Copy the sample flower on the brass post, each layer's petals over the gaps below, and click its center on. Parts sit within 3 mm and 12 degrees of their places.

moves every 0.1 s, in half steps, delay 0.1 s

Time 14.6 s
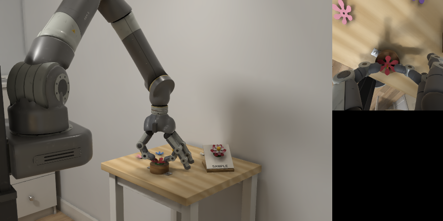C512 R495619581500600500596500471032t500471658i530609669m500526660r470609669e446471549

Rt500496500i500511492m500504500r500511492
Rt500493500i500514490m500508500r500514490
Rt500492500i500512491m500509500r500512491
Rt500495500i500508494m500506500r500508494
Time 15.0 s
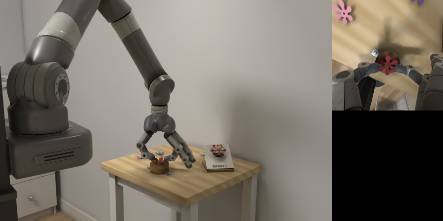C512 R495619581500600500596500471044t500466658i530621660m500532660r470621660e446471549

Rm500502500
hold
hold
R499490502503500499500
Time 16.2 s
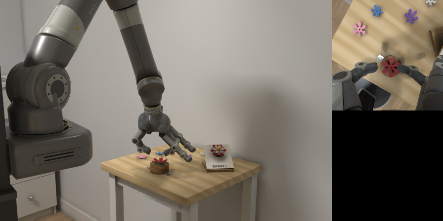C512 R493614585509595529595500470048t500463658i530624658m500535660r470624658e458460529

R495498504510500499500
R495502501508500498500
R494502506508500498500
R496494511511502497500
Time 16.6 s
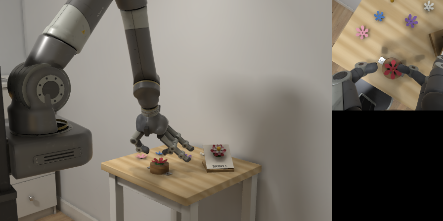C512 R491614586511593535595500470048t500463658i530624658m500535660r470624658e468461521

R492492521516502496500
R485492528519500495500
R484492539519500495500e562536463
R471496560514502497500
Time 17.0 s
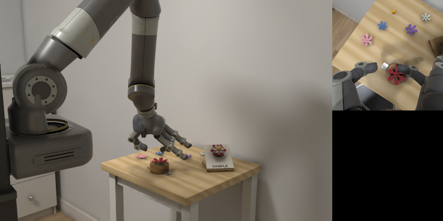C512 R489612593515588546595500469048t500463658i530624658m500535660r470624658e483467510

R458502578
R468504560499502502500
R486504527496502502500
R495500509496500500500
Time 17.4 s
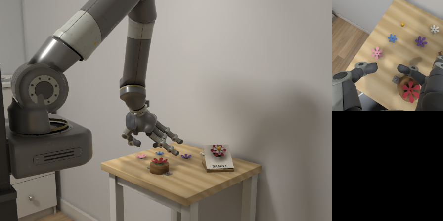C512 R483613605516587546595500468048t500463658i530624658m500535660r470623658e479469520

R496500507496500500500
R496500511496500502500
R496502507493500503500
R495504504
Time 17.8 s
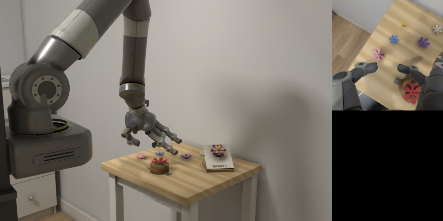C512 R482613606514589543595500468048t500463658i530624658m500535660r470623658e473467525

R495502509496500500500
R498500511495500501500
R493506508493500503500
R492514502493500503500
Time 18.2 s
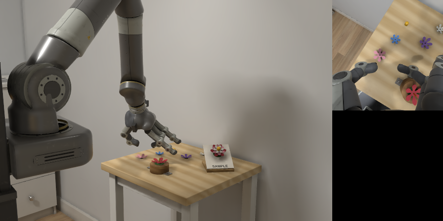C512 R481614608513591540595500468048t500463658i530624658m500535660r470623658e464465532

R496510502495502501500
R499496509
R496488519497500501500
R494498517495500501500
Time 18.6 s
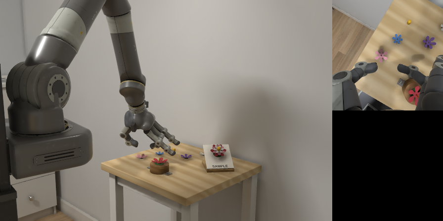C512 R480614610512592537594501467048t500463658i530624658m500535660r470623658e449465541

R495502513491500504500e403518554
R498500511489500503500e411522547
R497500510487500502500
R498502508487500502500
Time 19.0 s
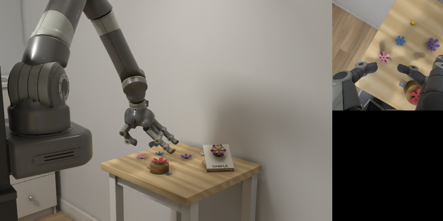C512 R479614613509595529594501467048t500463658i530624658m500535660r470623658e431469551

R497506512485500505500
R494510517477500507500
R493512519472500509500
R494514517472500509500
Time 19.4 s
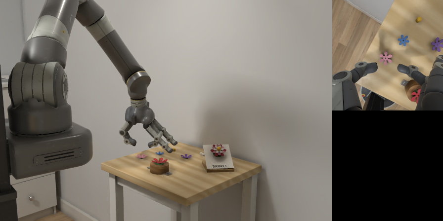C512 R477616616504599514594501467048t500463658i530624658m500535660r470623658e423478559

R498516511476502509500
R499518506483502506500
R498518503492500502500
R499514502497498501500
